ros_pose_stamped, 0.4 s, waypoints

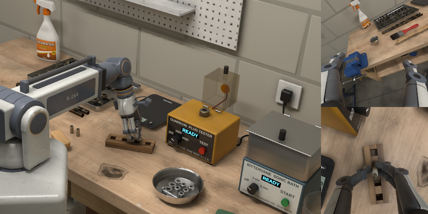R 349 -517 45, -12 -27 -96, -92 40 0, 9, tips 0 -15 146, 12 9 147, -12 14 147. L 607 247 224, 59 -60 -54, -80 -45 -39, 126, tips 0 75 145, 12 -74 147, -12 -74 147. Camera -1152 -345 969, 87 -14 -47, -13 -99 6
right_pose: {position: {x: 0.3488, y: -0.5170, z: 0.0452}, orientation: {x: 0.543, y: -0.826, z: 0.080, w: 0.125}}
right_gripper: {position: 0.0088}
right_thumb: {thumb_x: 0.0000, thumb_y: -0.0146, thumb_z: 0.1456}
right_index: {index_x: 0.0115, index_y: 0.0086, index_z: 0.1471}
right_middle: {middle_x: -0.0115, middle_y: 0.0139, middle_z: 0.1466}
left_pose: {position: {x: 0.6072, y: 0.2467, z: 0.2236}, orientation: {x: 0.706, y: -0.521, z: 0.474, w: 0.072}}
left_gripper: {position: 0.1261}
left_thumb: {thumb_x: 0.0000, thumb_y: 0.0752, thumb_z: 0.1454}
left_index: {index_x: 0.0115, index_y: -0.0741, index_z: 0.1465}
left_middle: {middle_x: -0.0115, middle_y: -0.0741, middle_z: 0.1465}

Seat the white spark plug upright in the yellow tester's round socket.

right_pose: {position: {x: 0.3485, y: -0.5171, z: 0.0530}, orientation: {x: 0.546, y: -0.824, z: 0.080, w: 0.125}}
right_gripper: {position: 0.0000}
right_thumb: {thumb_x: 0.0000, thumb_y: -0.0073, thumb_z: 0.1426}
right_index: {index_x: 0.0115, index_y: 0.0045, index_z: 0.1451}
right_middle: {middle_x: -0.0115, middle_y: 0.0083, middle_z: 0.1447}
left_pose: {position: {x: 0.6075, y: 0.2468, z: 0.2234}, orientation: {x: 0.705, y: -0.521, z: 0.475, w: 0.072}}
